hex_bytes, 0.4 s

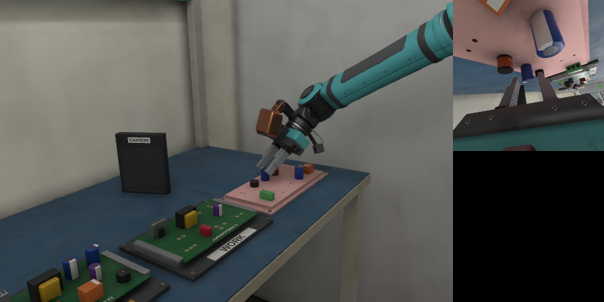R 90 341 994, -66 70 -28, 39 0 -92, 39. Camera 391, -1 28 96, 100 4 0

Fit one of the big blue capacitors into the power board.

80480B804800800800B69
